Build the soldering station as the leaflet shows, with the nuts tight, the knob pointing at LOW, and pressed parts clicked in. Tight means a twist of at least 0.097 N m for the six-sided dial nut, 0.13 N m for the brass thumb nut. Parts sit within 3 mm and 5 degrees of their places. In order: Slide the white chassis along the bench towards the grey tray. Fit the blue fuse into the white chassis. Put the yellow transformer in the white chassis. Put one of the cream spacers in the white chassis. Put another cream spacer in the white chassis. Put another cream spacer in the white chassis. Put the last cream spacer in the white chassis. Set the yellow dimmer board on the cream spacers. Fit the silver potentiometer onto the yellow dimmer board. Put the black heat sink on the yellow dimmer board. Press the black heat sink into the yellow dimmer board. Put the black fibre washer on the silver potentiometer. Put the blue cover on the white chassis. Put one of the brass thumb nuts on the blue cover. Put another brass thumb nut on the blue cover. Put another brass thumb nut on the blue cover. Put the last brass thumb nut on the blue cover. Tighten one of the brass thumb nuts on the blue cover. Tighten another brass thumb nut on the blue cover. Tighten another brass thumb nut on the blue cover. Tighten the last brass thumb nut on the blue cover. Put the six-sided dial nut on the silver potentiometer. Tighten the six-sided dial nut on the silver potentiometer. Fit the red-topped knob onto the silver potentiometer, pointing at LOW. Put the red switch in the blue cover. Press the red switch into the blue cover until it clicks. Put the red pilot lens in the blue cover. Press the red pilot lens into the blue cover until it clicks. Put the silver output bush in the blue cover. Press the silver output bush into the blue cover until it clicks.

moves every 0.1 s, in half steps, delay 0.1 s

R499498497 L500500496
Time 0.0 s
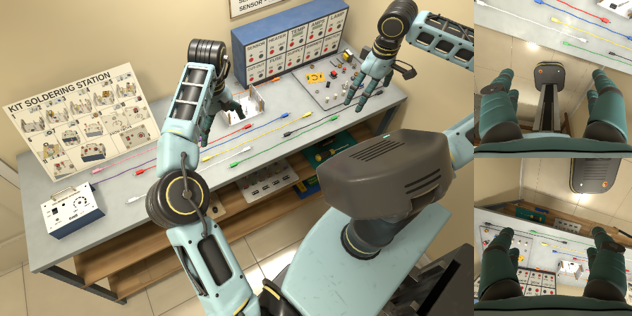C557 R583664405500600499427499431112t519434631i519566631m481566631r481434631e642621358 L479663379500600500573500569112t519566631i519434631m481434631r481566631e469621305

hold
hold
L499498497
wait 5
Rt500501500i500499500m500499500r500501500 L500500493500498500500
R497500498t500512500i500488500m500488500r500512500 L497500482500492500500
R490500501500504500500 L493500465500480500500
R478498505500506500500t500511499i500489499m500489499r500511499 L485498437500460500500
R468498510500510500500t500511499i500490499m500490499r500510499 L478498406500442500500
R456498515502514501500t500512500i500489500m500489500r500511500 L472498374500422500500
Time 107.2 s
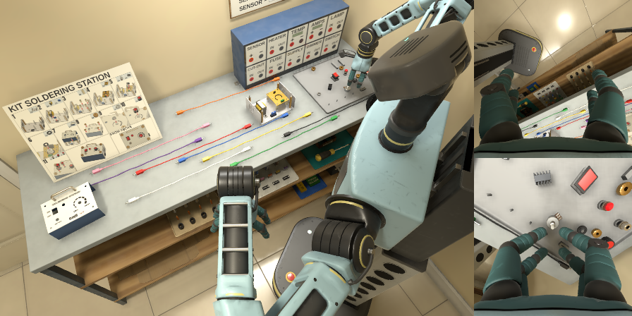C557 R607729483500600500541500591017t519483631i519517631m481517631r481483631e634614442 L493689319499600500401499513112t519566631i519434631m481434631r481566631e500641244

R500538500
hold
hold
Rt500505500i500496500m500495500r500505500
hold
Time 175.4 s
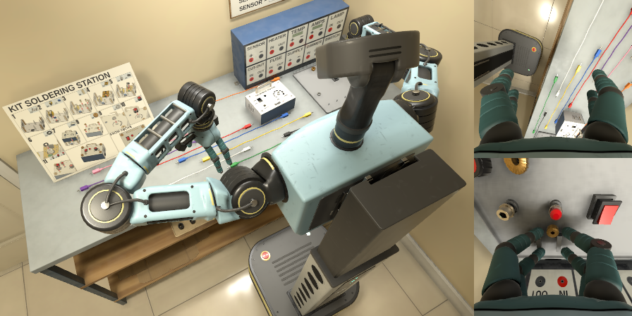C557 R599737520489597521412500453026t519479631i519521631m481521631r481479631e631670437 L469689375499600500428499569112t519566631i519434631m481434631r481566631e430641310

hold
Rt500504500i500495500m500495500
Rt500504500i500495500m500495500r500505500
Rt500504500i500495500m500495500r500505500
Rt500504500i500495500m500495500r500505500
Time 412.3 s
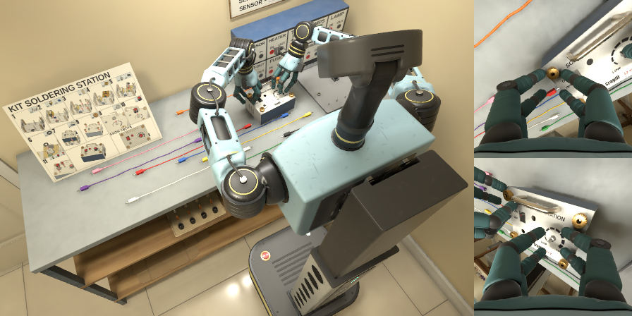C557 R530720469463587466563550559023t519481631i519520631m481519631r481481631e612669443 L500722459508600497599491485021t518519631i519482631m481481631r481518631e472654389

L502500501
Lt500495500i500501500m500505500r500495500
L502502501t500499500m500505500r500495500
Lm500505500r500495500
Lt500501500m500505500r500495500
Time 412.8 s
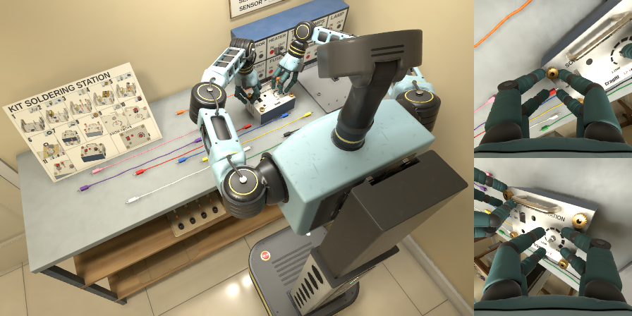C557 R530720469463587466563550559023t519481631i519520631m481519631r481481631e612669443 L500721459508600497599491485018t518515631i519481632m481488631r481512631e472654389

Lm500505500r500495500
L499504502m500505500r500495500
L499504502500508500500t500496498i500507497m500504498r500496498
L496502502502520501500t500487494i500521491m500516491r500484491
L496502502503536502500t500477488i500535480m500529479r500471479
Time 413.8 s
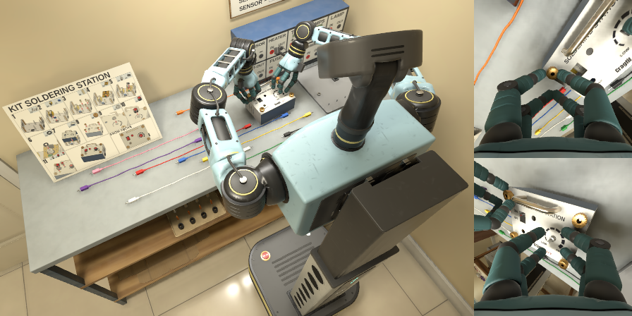C557 R530720469463587466564550559023t519481631i519520631m481520631r481481631e612669443 L498722459505600498590494457015t519512630i519482632m481495629r481505629e473654389

L501502503501508498500m500531471r500469471
hold
L501500503t499474485m500530473r500470473
Ri500517503 Lm500529474r500471474
Lm500528474r500472474
Lm500527475r500473475
Lm500526476r500474476
L501500503499508497500
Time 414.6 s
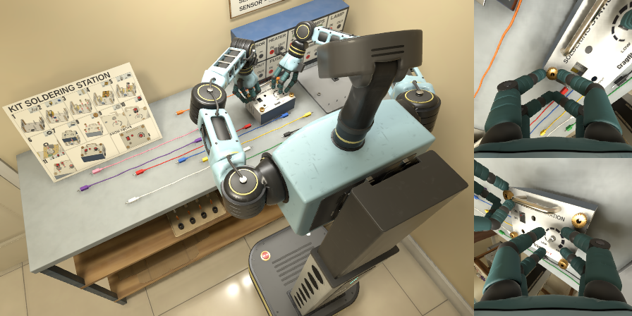C557 R530720469463587466564550559022t519481631i519519631m481519631r481481631e612669443 L498722460505600498588495453014t519512629i519482632m481495626r481505626e473654389

L499500506502520497500
L499500506502524497500i500544469m500525478
L498502503502520497500r500475479
L497502501i500543470
Ri500518503 Lm500527479r500473479
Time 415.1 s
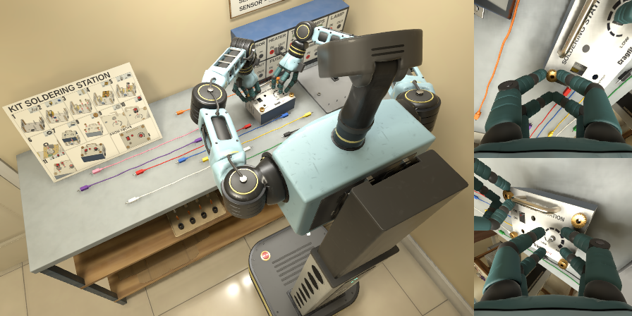C557 R530720469463586466564550559022t519481631i519519631m481519631r481481631e612669443 L498722461505600499583495444012t518511629i519483631m481495624r481505624e473655390

Rm500529503 Lm500528479r500472479
Lm500529479r500471479
Lm500530479r500470479
Rm500530503 L498500499498502499500t500486493i500524488m500515491r500485491
Rm500530502 L496500500498508499500t499500500i500499500m500498499r500502499
L496498500500514500500t500502500i500498500m500496499r500504499
L494498501500520500500t500502500i500498500m500499499r500502499
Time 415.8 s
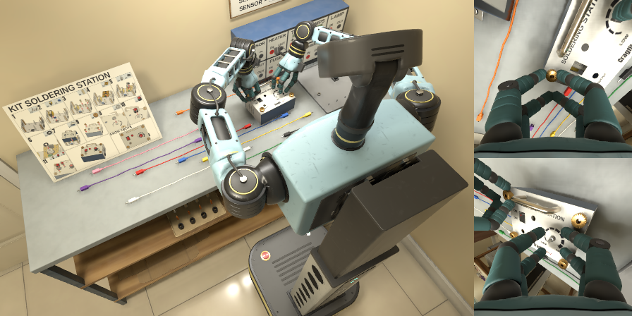C557 R530720469463587466563550559022t519481631i519519631m481519631r481481631e612669443 L498722461505600499581495441013t518512630i519483631m481494626r481506626e472655389

Ri500519503 L496500502502522501500
L495500504502520501500
L499500502500508500500r500499500
L500500500498484499500
L506500499495454497500m500502500
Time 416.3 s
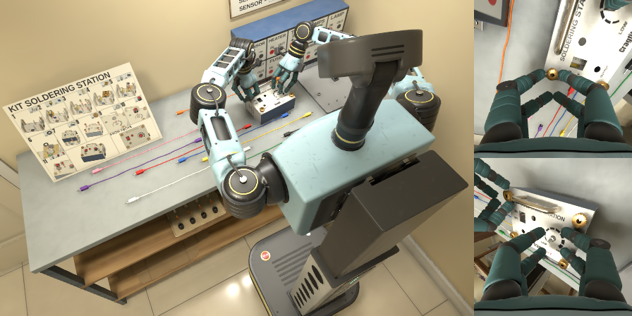C557 R530720469463587466564550559022t519481631i519520631m481519631r481481631e612669443 L497722461505600499573496432018t518515630i519481631m481492625r481508625e472655389

L509500496492424495500
Re499510497 L512500496492414495500t500498499e502494501
Ri500518503m500530502 L512502496492420495500e500494500
L508502498493440496500
L504502500497464498500m500501499
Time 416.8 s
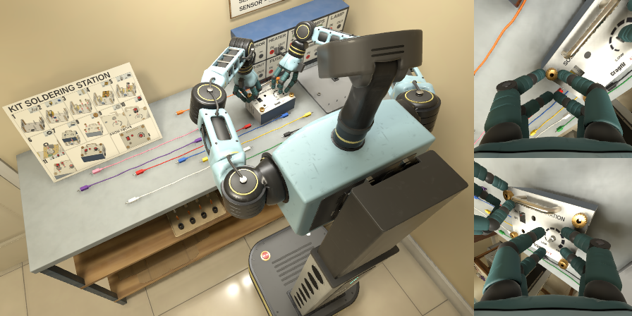C557 R530720469463587466564550559023t519481631i519520631m481519631r481481631e612669443 L499721460508600498595491469017t518514629i519481631m481493625r481508625e472654389

hold
hold
L499502502t500500501i500499500
hold
hold
L498502499499498502500t500503501i500505500m500493506r500506506
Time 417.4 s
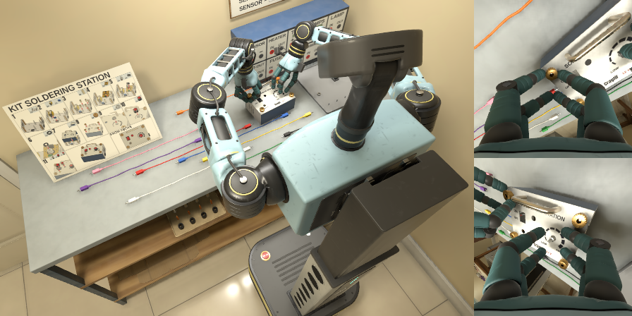C557 R530720469463587466564550559023t519481631i519520631m481520631r481481631e612669443 L500721460510600498598490484017t518514630i519481631m481493625r481508625e472654389

hold
Lt500503501i500505500m500495505r500504505
Li500500499m500500502r500499501
L500502500497500501500i500499499m500503501r500496500
L500504500m500504500r500495500
Lm500505500r500496500
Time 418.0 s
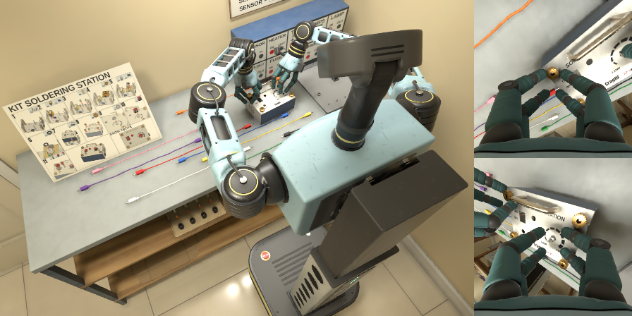C557 R530720469463587466564550559023t519481631i519520631m481520631r481481631e612669443 L500721459509600497599491485019t518518631i519483631m481488631r481511631e472654389

L499504502500502500500m500505500r500496500
L497504501502510501500i500499500m500505500r500495500
L496504502502520501500t500492497i500509497m500509496r500491496
L493504503503536502500t500478490i500530485m500528481r500472481
L492502505503546502500t500469481i500543469m500541463r500459463
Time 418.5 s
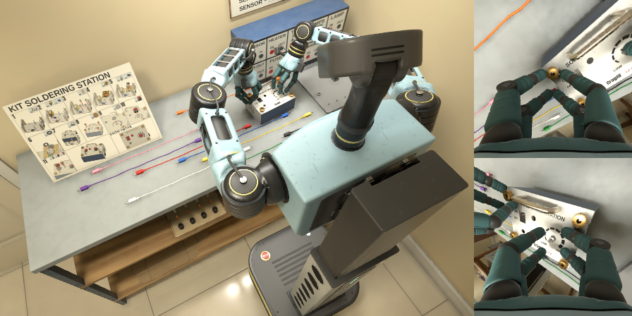C557 R530720469463587466564550559023t519481631i519520631m481520631r481481631e612669443 L499722459508600497598492481016t518516631i519484630m481493631r481506631e472654389

L492502505503548502500t500468479i500544464m500542458r500458458
L495500504503540502500t500469480
L496500502503526502500r500459459
L498500503502514501500m500541459
hold
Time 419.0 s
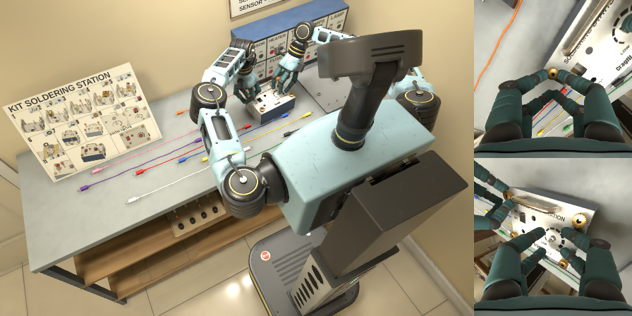C557 R530720469463587466564550559023t519481631i519520631m481520631r481481631e612669443 L498722460506600498589494455010t519512629i519487629m481495630r481504630e473654389

hold
hold
hold
L501500503501506498500t500483492i500526486m500525483r500475483
L500498504501514498500t500499500i500499500m500500499r500499500
L500498504503520499500t500502500i500498500m500498500r500502500
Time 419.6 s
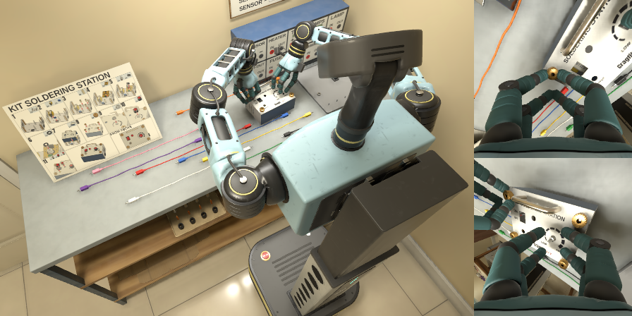C557 R530720469463587466564550559023t519481631i519520631m481520631r481481631e612669443 L498722460505600498588494453010t519513629i519487630m481495630r481504630e473654389

L500498504502522501500t500504500i500496500m500497500r500504500
L498498503502522501500m500498500
L498498503502520501500
L498498503502514501500t500499500
L499496502m500494500r500506500
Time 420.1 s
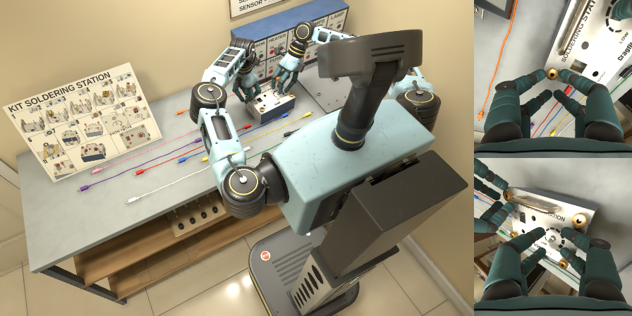C557 R530720469463587466564550559023t519481631i519520631m481520631r481481631e612669443 L498721460505600499580495441019t519517630i519482630m481491630r481508630e473654390

L499490502500504500500t499500501i500501501m500491501r500509501
L499484502t499502501i500500501
L499482502r500506501
L499482502m500497500
L500486500t500501501
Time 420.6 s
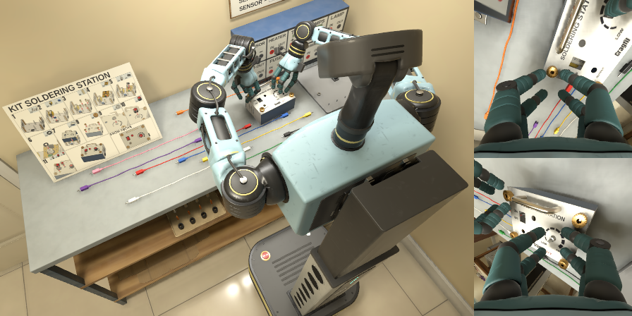C557 R530720469463587466564550559023t519481631i519520631m481520631r481481631e612669443 L498719460505600499578496438020t519517630i519482631m481483631r481517631e472653389

hold
Li500499500
hold
L501502503
hold
hold
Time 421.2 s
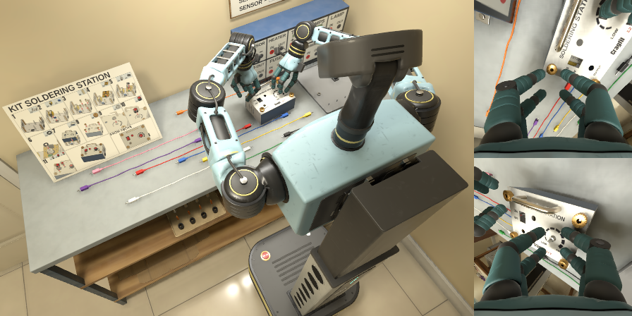C557 R530720469463587466564550559023t519481631i519520631m481520631r481481631e612669443 L498717460505600499578496438022t518518631i519481631m481481631r481518631e472652389

R502514497
R502502497
R502482497i500517503
R503464499
R504456498i500511501m500523501
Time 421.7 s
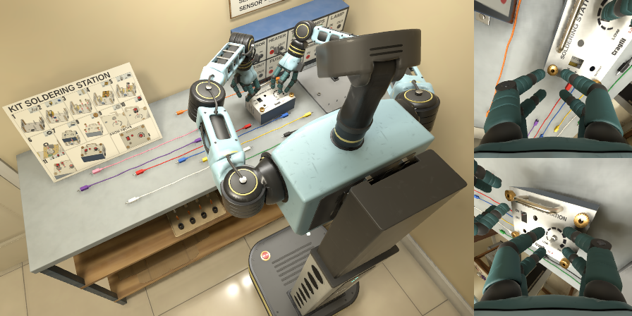C557 R530719469464587465564550559028t519481631i519525633m481526632r481481631e612669443 L497718461505600499578495438022t518518631i519481631m481481631r481518631e472652389

R502456497i500496499m500512500
R500466496i500487498m500488500
Ri500486498m500477499
Ri500490498m500477498
Rm500485498
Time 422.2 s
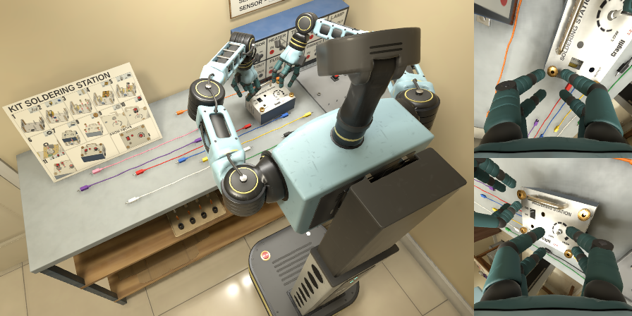C557 R530712469463586465563550559028t519481631i519525633m481535634r481481631e613666443 L498717461505600499578496438022t518518631i519481631m481481631r481518631e472651389

Rm500492498
hold
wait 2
R500500496
R501500494
hold
